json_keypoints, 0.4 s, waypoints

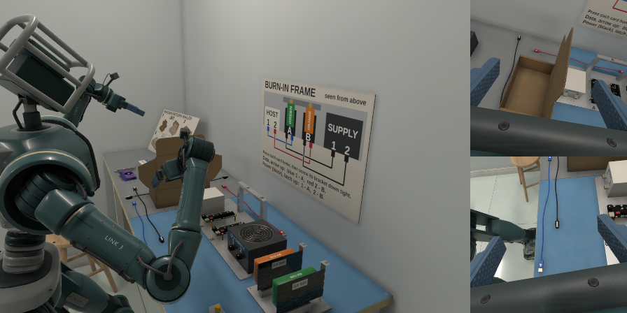R 364 -85 306, -9 79 -60, 99 15 5, 110. L 365 393 429, 86 2 -51, 3 -100 1, 110. Base. Camera 112 -977 669, 43 85 -31, 89 -45 0
{"right": {"points": [375.0, -180.5, 378.3, 299.5, -95.4, 302.9, 427.9, -75.5, 309.0]}, "left": {"points": [261.5, 390.1, 490.3, 366.8, 328.1, 429.5, 362.4, 458.0, 428.4]}, "base": [0.0, 0.0, 0.000]}

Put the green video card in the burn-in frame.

{"right": {"points": [375.0, -179.7, 378.6, 299.6, -94.7, 303.1, 427.9, -74.8, 309.1]}, "left": {"points": [261.7, 391.0, 490.0, 367.0, 329.0, 429.3, 362.6, 458.9, 428.1]}, "base": [88.4, 49.8, 0.111]}
